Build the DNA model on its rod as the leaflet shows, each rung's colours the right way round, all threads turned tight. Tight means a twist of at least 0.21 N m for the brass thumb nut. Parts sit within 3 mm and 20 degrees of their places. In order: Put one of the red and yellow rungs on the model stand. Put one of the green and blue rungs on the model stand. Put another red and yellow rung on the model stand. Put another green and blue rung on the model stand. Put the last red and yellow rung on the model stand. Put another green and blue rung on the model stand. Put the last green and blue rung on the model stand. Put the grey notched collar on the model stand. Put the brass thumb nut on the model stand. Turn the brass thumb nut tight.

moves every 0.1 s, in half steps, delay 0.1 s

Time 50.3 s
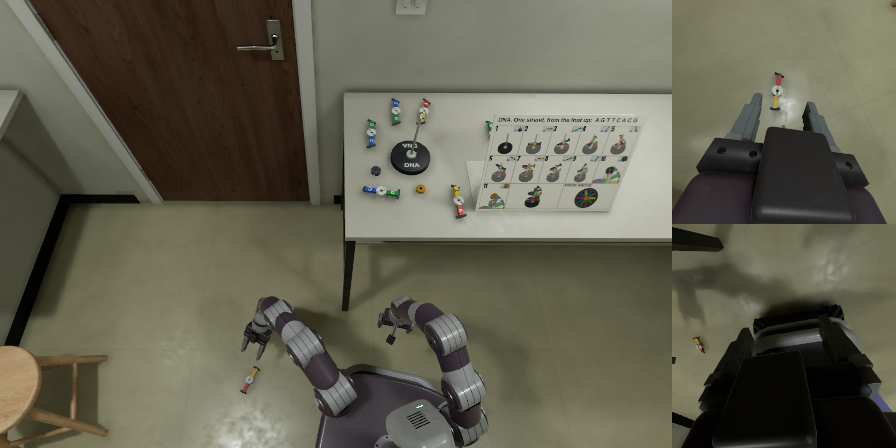C561 R555884352500600501598500479094e572770316 L416932335468572438411500546060e457830345

R502540501e499540502 L500538500e500540500
R502538501e499540502 L501538498e500540500
R501534498e500538500 L500534500e500538500
R501536498e500538500 L500536500e500538500
R501538498e500540500 L500536500e500540500
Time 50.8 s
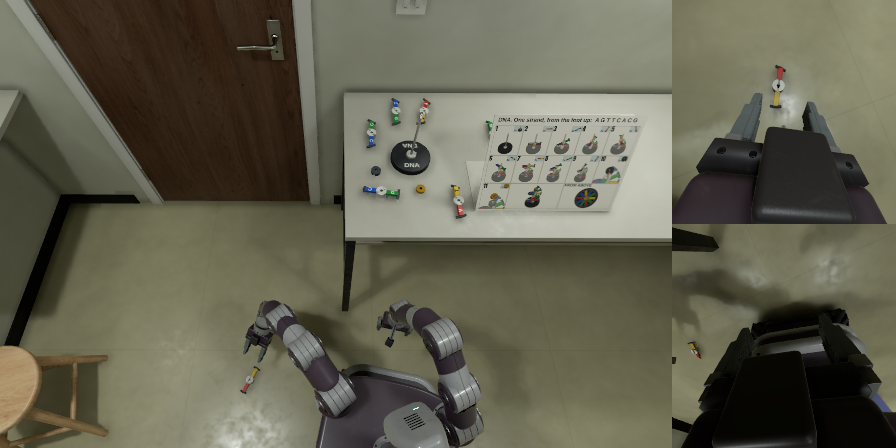C561 R555895352500600501598500479094e572780316 L416943335468572438411500546060e457841345

R500538500e500540500 L501536498e500540500
R500536500e500538500 L500534500e500538500
R500536500e500538500 L500534500e500538500
R501534498e501538498 L500534500e500538500
R501530498e501534496 L500530500e500534500
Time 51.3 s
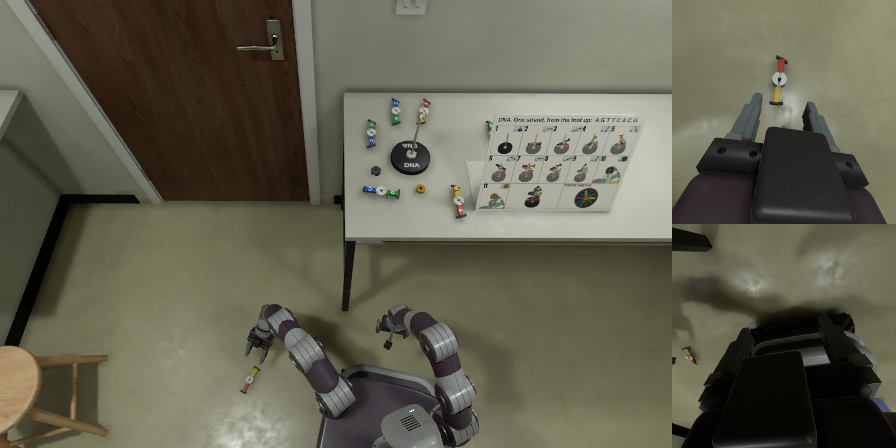C561 R555905352500600501598500479094e572791316 L416953335468572438411500546060e457851345

R501524498e502532494 L500524500e500528500
R500518500e501524496 L500518500e500520500
R500512500e500516500 L500512500
R500506500 L500504500
hold
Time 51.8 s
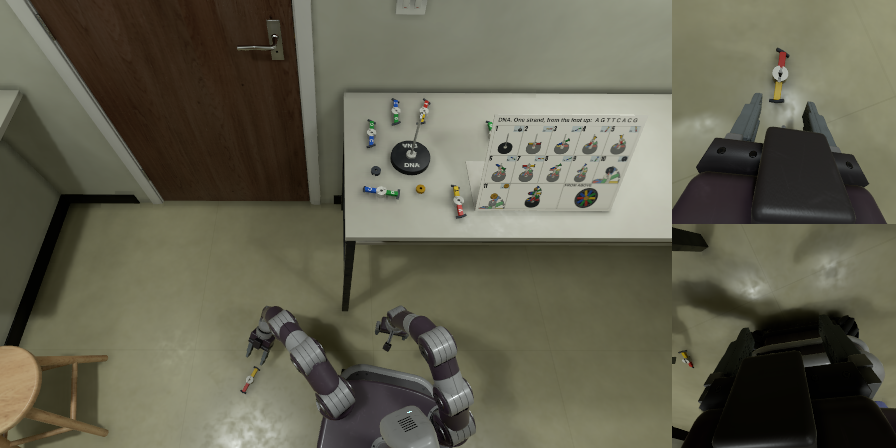C561 R555910352500600501598500479094e572796315 L416957335468572438411500546060e457856345

hold
hold
L498508484
L495520470500498500500
L490534455500496500500
L485544447
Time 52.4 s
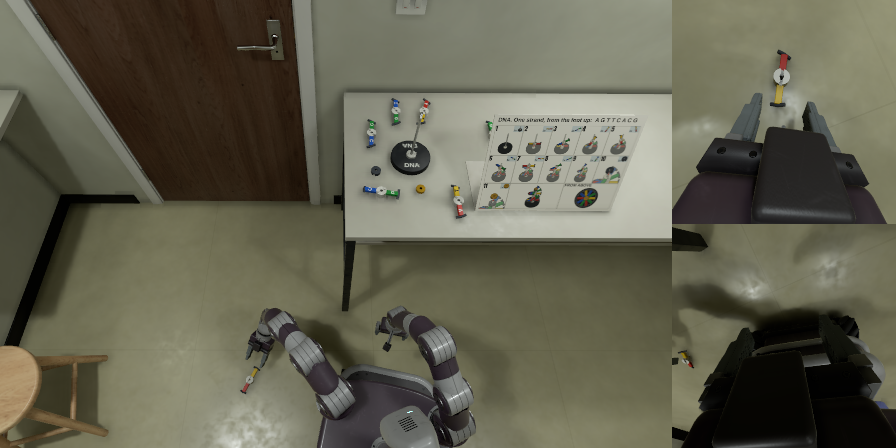C561 R555910352500600501598500479094e572796315 L415960331469572438411500545060e455859342

L482548448
L482546454
L484538464
L487528473502500501500
L490518481
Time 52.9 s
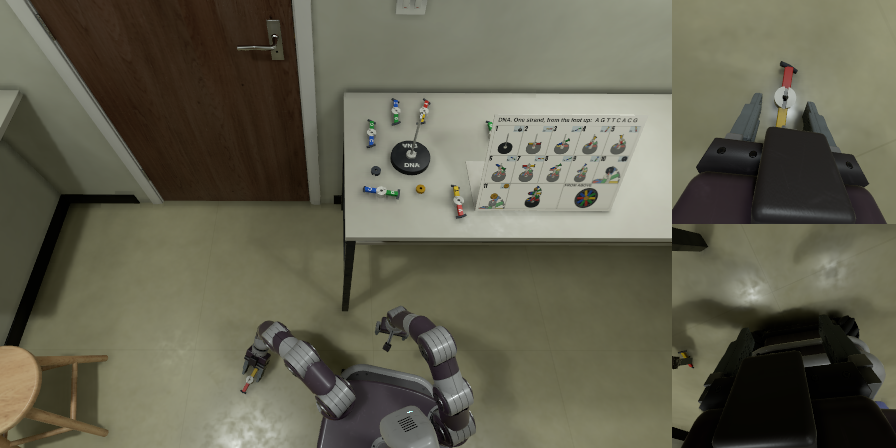C561 R555910352500600501598500479094e572796315 L411972319469572438410500544060e450868336

L494514487
hold
L498500499
hold
hold
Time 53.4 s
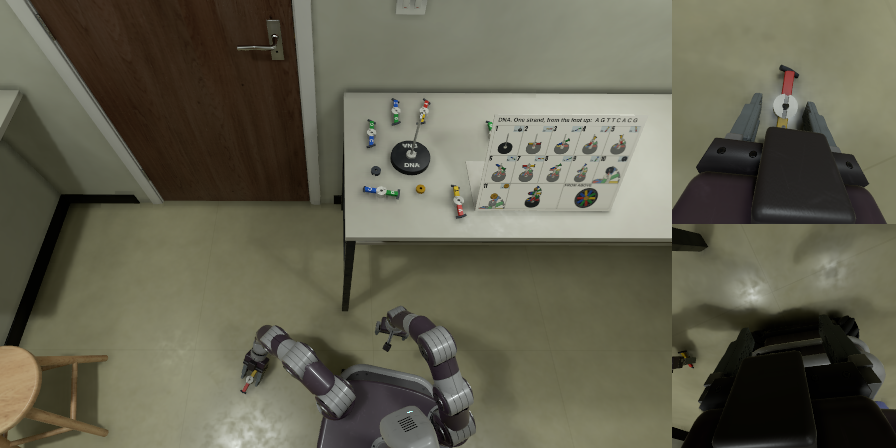C561 R555910352500600501598500479094e572796315 L410975317469572438410500544060e449870335

hold
hold
hold
L499498502
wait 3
L500498500500500500460
L500498500500500500460
L500498500500500500460
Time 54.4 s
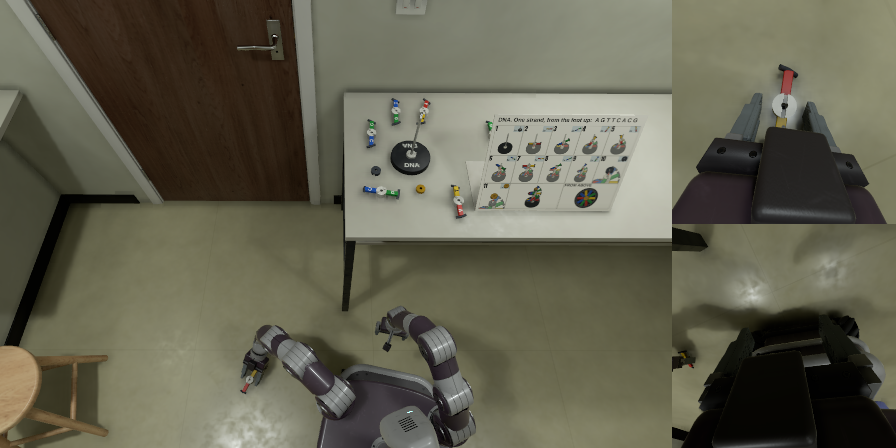C561 R555910352500600501598500479094e572796315 L410975317469572438410500544036e449870335

L500500500500500500490
L499488502501498503490
L497468501502496505490
L496452500506486517500
L494450498511472532500
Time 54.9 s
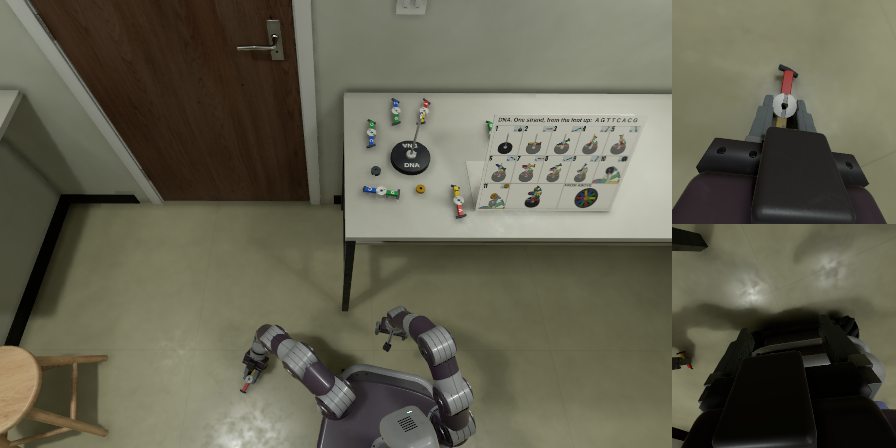C561 R555910352500600501598500479094e572796315 L409972317469572438410498543031e449867335

L493462497515462544500
L491476496517460550500
L491488496518460552500
L491494496520460553500
L491496494521462551500
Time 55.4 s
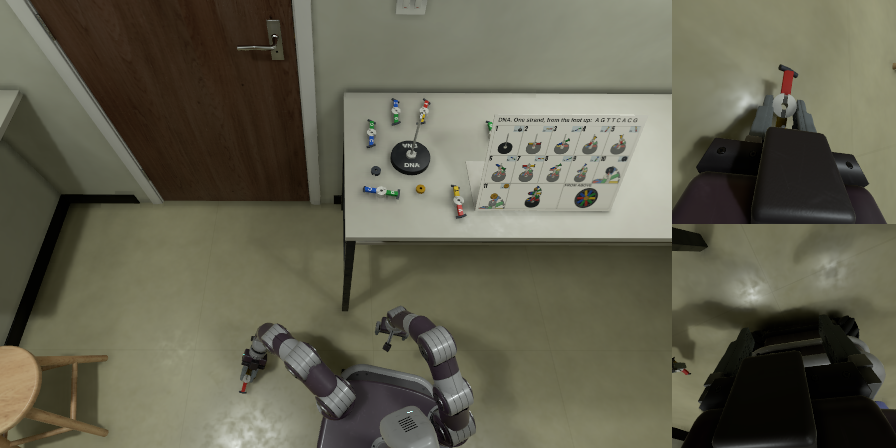C561 R555910352500600501598500479094e572796315 L407964317461566436412453506031e452863334

L491496494523462552500
L493496495522462554500e519520490
L493496495523464552500
L494494493523464552500
L494492493524466554500
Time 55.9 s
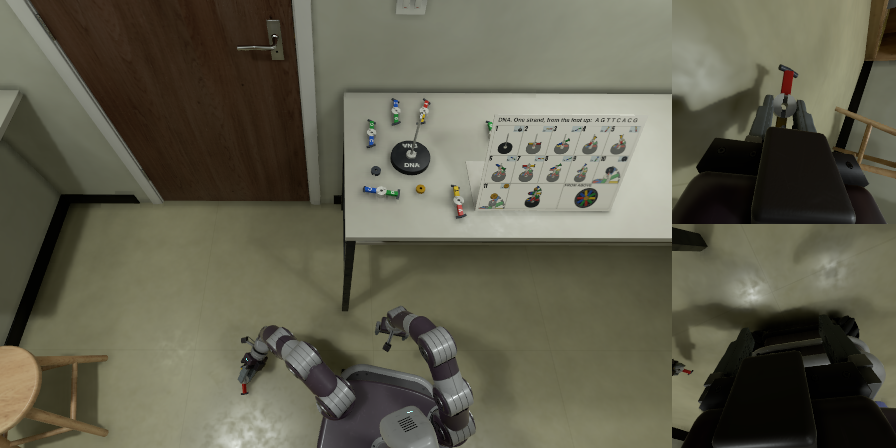C561 R555910352500600501598500479094e573796315 L405963315453559434448421467031e456868332

L494494493524466554500
L495494491524466553500
L495492491524466553500
L497492490524466554500
L498492488524468554500
